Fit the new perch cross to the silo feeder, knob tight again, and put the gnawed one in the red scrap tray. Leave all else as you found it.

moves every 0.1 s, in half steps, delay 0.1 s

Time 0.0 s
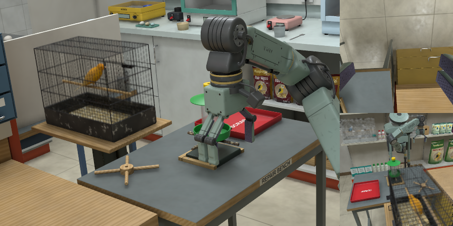C519 R522618518500600500430500428120e575602576

hold
R500496500
R500484500e500484500
R500468500e500466500
R500454500e500454500
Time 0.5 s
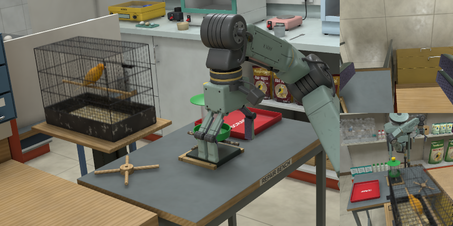C519 R522616518500600500430500428120e575601576

R500446500e499452496
R500450500e497454497
R500458500e500458500
R500460500e500458500
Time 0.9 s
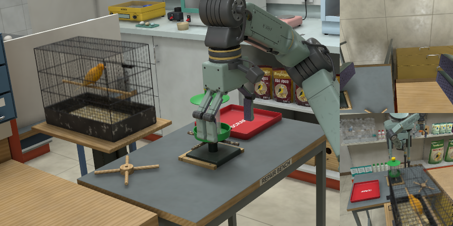C519 R522605518500600500430500428120e575591576

R500458500e500458500
R500458500e500458500
R500464500e500462503
R500478500e501470504
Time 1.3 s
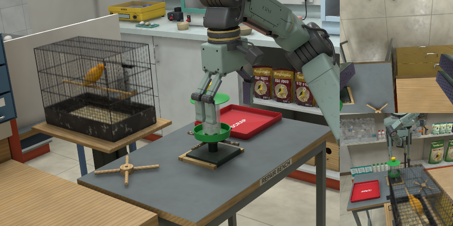C519 R522596518500600500430500428120e575581576

hold
hold
hold
hold
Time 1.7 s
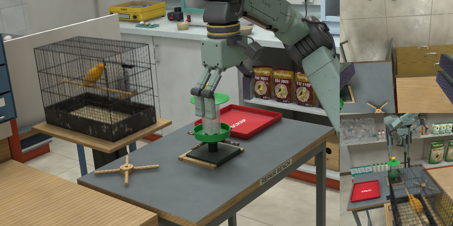C519 R522595518500600500430500428120e575578576

R500502516500514500500
R501506536500532500500
R503514563500556500500
R502518587500578500500
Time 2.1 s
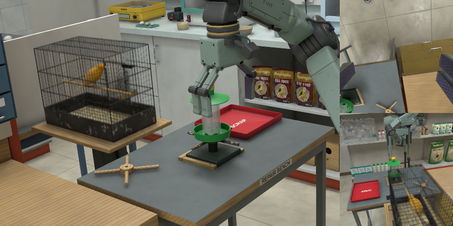C519 R522595523500600500419500441120e578578577

R503522607500596500500
R503526617500606500500
R503526620500608500500e572500503
R503526622502610499500e558504501
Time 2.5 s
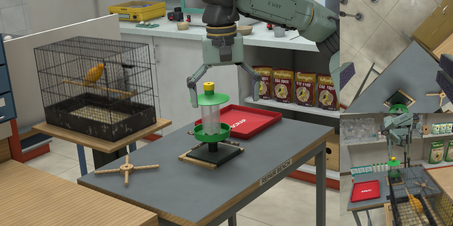C519 R523601546500600499400500509120e595578580

R503526622502610499500e548504499
R503526622501610502500e537504498
R503524617501608502500e522514508
R502524612503610500500e508524516
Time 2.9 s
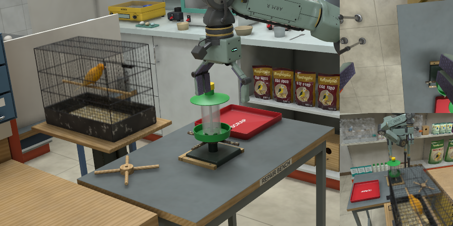C519 R524606572500600499439501580120e606579580

R501522598503608500500e500524518
R500518588501610502500e499512508
R500512575500612500500e497508505
R500508560500608500500e494502502
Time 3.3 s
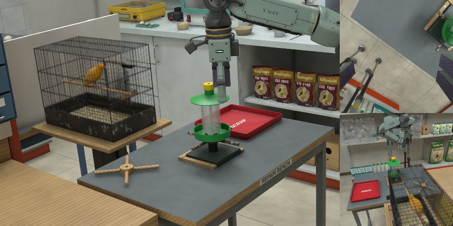C519 R524611593500600499517501599120e607583583

R499506545503608500500e494504502
R500504534503610500500e496498498
R499500527500610500500e496500501
R499498524500612500500e494496499
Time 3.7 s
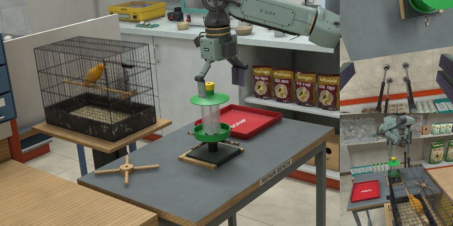C519 R524612602500600500583500555120e606584583

R499500524500610500500e494502502
R499500524500610500500e494498499
R501500523500608500500e494502502
R502500524502608499500e494500499
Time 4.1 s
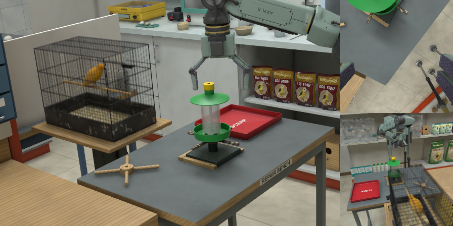C519 R524612608500600499597500476120e605584583

R500500526500612500500e493504504
R500500526500610500500e493496498
R501500523500606500500e495484488
R499500521502600499500e496480485
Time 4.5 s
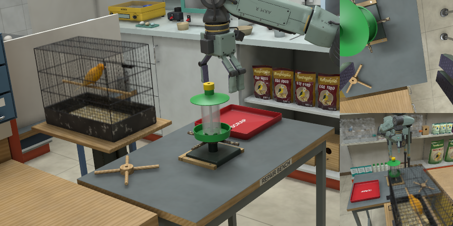C519 R525612613500600499549499413120e603584584

R500498516500578500500e495490494
R500500513500554500500e497498500
R501500507500528500500e500502500
hold
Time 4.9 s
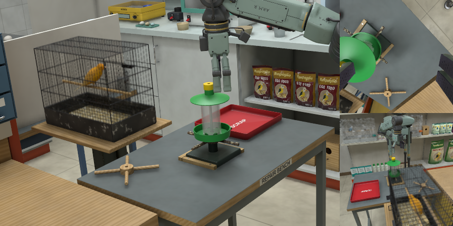C519 R525612616500600500499500400120e602581582

hold
hold
B501499500
B508495500
B521488500
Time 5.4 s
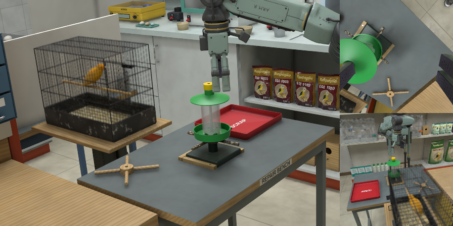C519 R525612617500600500498500400120e602581582

B534480500
B543474500
R500504503500500500500 B543474500
B537478500
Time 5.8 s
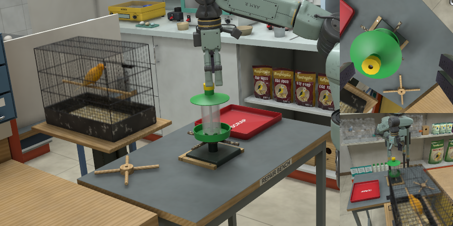C519 R520612634500600500498500400120e598581596

B525485500
B511494500
hold
hold
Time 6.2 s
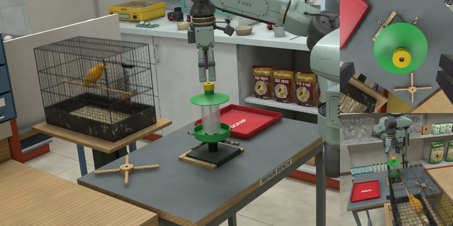C519 R517612644500600500498500400120e595581610

hold
hold
hold
hold
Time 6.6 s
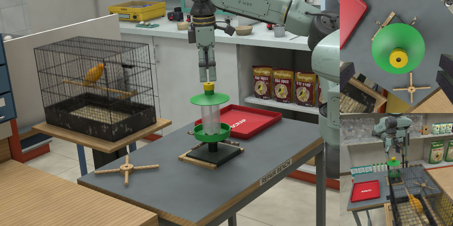C519 R517612643500600500498500400120e595581609

hold
hold
R502510499500500500460
R502520496500498500460
R502526496500498500460
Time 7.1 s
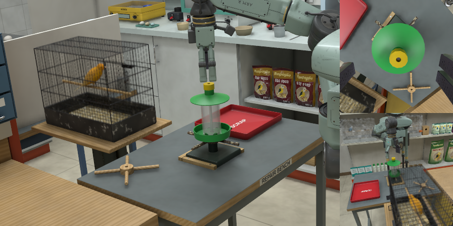C519 R517613643500600500498500400119e596581609

R503524497500500500460
R502514499500500500460
R502504499498500501460
R499500498497500500460
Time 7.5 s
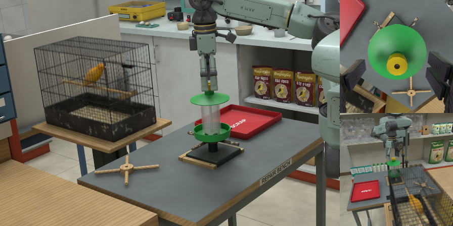C519 R518617643500600500499500400090e598583610

R500500500500500500460
R500500500500500500460
R500500500500500500460
R500500500
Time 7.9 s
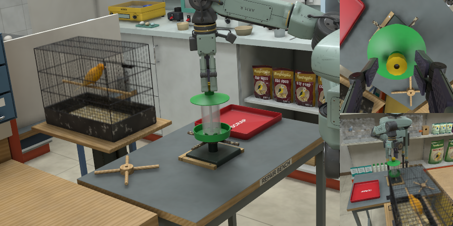C519 R518617642500600500499500400053e598583610

hold
hold
hold
hold
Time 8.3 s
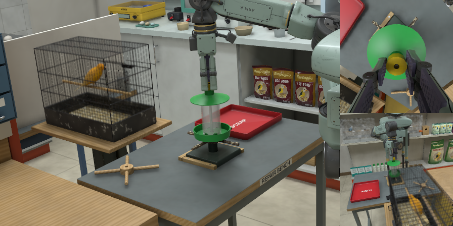C519 R518617642500600500499500400030e598583610

hold
R500500500500500500490
hold
hold
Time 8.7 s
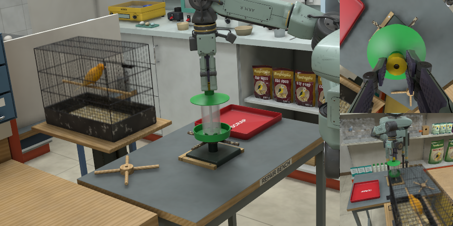C519 R518617642500600500499500400030e598583610

hold
hold
R500500500500452500500
R500500500500402500500
R501500502500382500500
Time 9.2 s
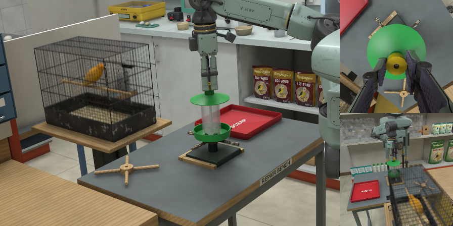C519 R518617642500600500522500402030e598584610

R501500502502380499500
R501500502502378499500
R501500502500378500500
R501500502500382500500e493532516
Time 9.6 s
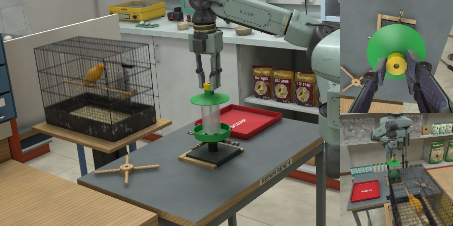C519 R518617642500600500590500456030e596590614

R501500502500380500500
R500500503500380500500e500508503
R500498503501382502500
R500498503501382502500e500500500
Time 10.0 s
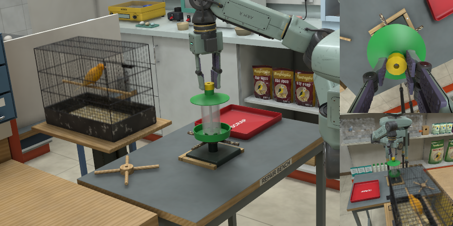C519 R518617642500600500591500542030e595595617

R500498503500380500500e499496498
R500498503501378502500
R500498503501380502500e503494497
R498498501501382502500
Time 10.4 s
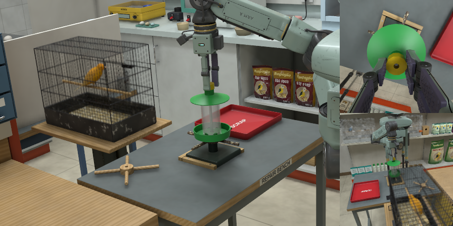C519 R518617642500600500525500597030e595596617

R498498501501380502500e502496499
R498498501500378500500e500496497
R498498501501380502500e502498499
R498498501501382502500e502496499
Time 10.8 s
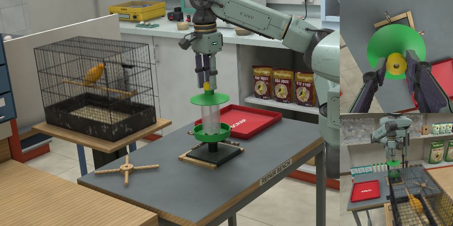C519 R518617642500600500441500581030e595595617

R498498501500380500500
R500498500500382500500e502498499
R500498500501380502500e503496497
R500498500501382502500e502496499
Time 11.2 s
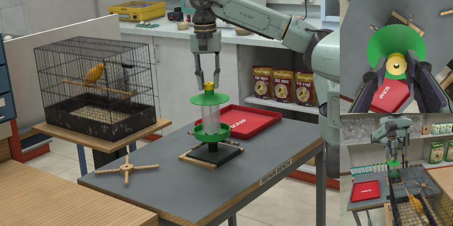C519 R518617642500600500400500505030e595595617

R500498500500380500500e502498499
R500498500500378500500
R500498500500386500500
R500498500500428500500e497508503
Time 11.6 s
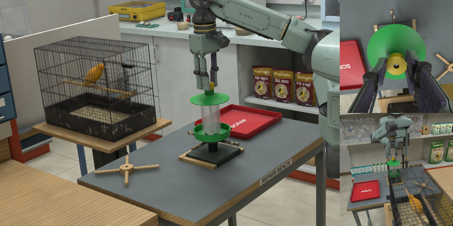C519 R518617642500600500432500427030e595595617

hold
hold
R501498502500500500500
hold
R501498502500500500510
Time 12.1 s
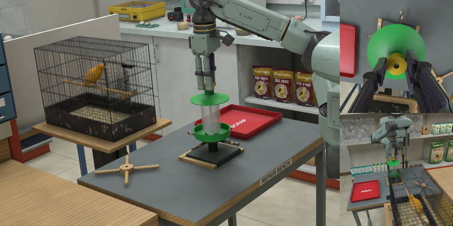C519 R518617642500600500449500414030e594596617

R500498500500500500507
R500500500
hold
R500502500500508500500
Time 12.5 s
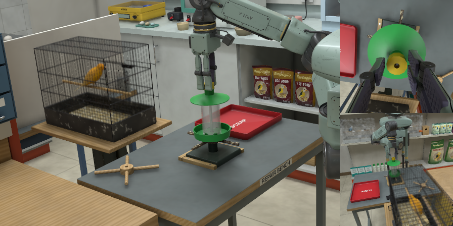C519 R518617642500600500449500414037e594596617

R500500500500550500500
R500500500500594500500
R502498499500616500500
R500500500500620500500
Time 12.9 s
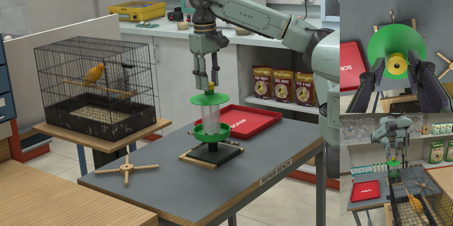C519 R518617642500600500416500446037e595594617

R500500500500618500500
R500500500501618502500e510468481
R500498500501620502500
R500498500498620501500e505480488
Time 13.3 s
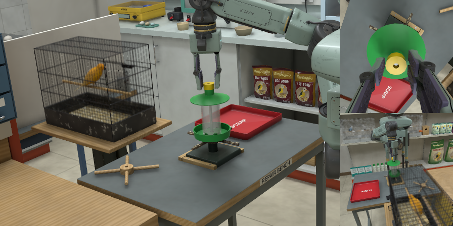C519 R518617642500600500405500531037e597589613

R500500500498618501500e503492495
R500502500500618500500e503500500
R500500500500618500500e502500499
R500500500500618500500e500506503
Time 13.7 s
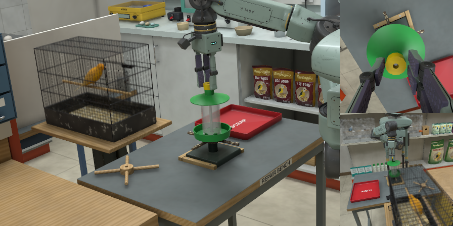C519 R518617642500600500464500593037e597586612

R500500500500618500500
R500500500500620500500e501502502
R500498500501620502500
R500502500501620502500e500504503
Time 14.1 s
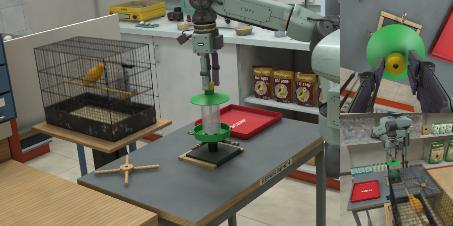C519 R518617642500600500549500587037e597586612

R500500500500618500500
R500500500498622501500e498506504
R500498500500618500500
R500502500500620500500e500504503
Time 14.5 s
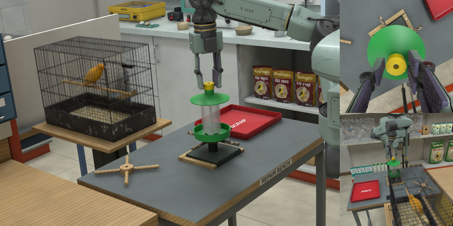C519 R518617642500600500598500518037e597585611

R500500500500622500500e500502500
R500500500498618501500e500508503
R500498500500620500500e499498498
R500500500500618500500e500502503
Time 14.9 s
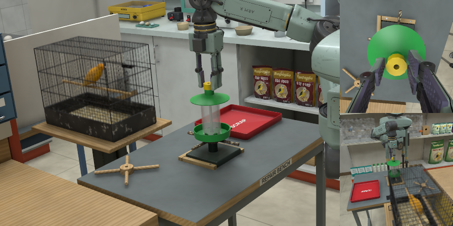C519 R518617642500600500576500435037e597586612

R500500500500620500500
R500502500500612500486
R500500500500570500500
hold
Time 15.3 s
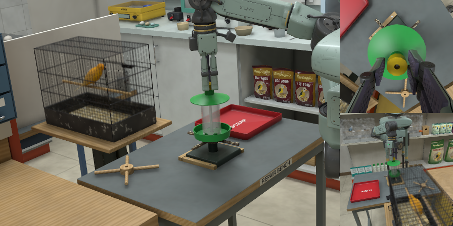C519 R518617642501600500503500400035e597583610

R500500500500504500500
hold
hold
R501500502500492500500
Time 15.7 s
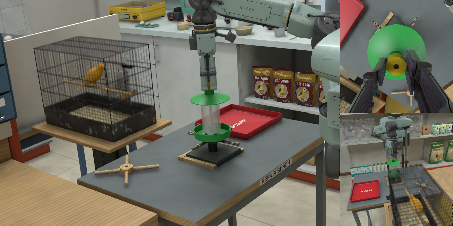C519 R518617642500600500499500400030e597582609

R501500502500450500490
R500500500500406500500e498532520
R500500500500386500500
R500500500500380500500
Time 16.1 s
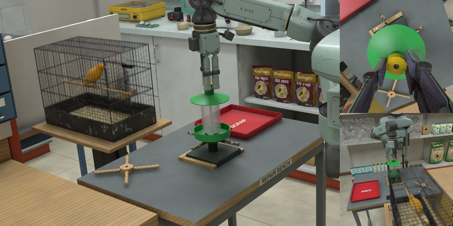C519 R518617642500600500544500410030e597585611

R500500500500382500500
R500500500500380500500
R500500500500382500500
R501500502500382500500
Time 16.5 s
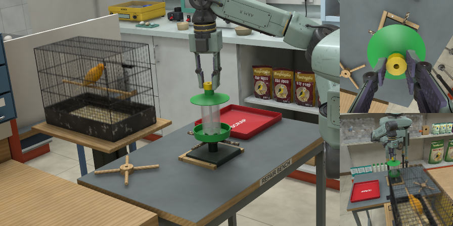C519 R518617642500600500597500476030e596592615

R501500502500380500500e498508504
R501500502500380500500
R500500500500378500500e500502500
R500500500500378500500e500494497
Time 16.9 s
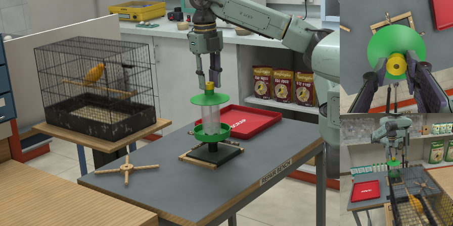C519 R518617642500600500580500560030e595595617

R501500502500380500500
R501500502502382499500e502498499
R501500502500380500500
R501500502500378500500e502498499
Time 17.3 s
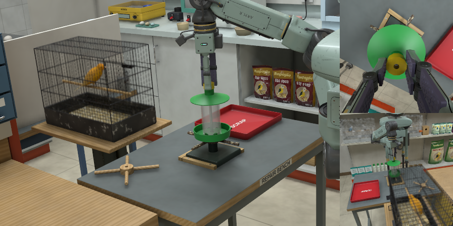C519 R518617642500600500504500600030e595595617

R501500502503380500500e503494497
R501500502501378502500e504498499
R501500502500380500500e502496499
R501500502502382499500
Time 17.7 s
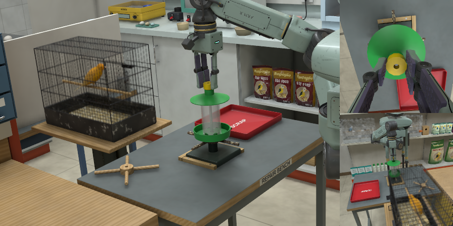C519 R518617642500600500424500566030e595595617

R501500502501382502500
R501500502500380500500e498512504
R501500502500380500500e499498498
R501500502501378502500e502496499
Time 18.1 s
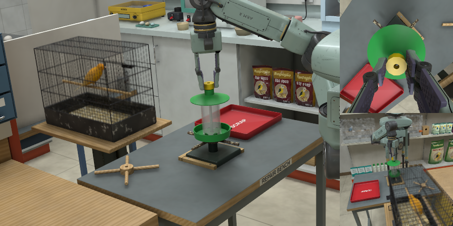C519 R518617642500600499401500483030e594597617

R501500502500382500500e500498500
R501500502500390500500e500498500
R500500500500430500500
R500500500500472500500
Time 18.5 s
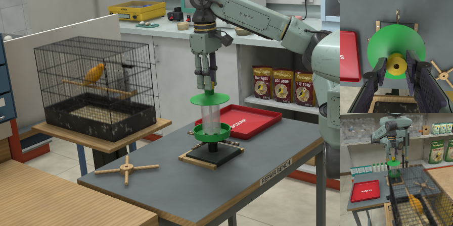C519 R518617642500600499444500417030e595596617

hold
hold
R501500502500500500510
R501500502500500500507
